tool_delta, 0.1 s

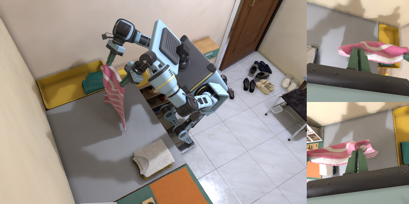R -216 959 985, -41 77 -48, -60 17 78, 4. L -127 954 829, -63 77 -11, -37 -17 92, 4. Base. Camera 1754, 3 80 60, 100 -4 0

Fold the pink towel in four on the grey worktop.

R500499501500500500496 L500499500500500500496 B500500500
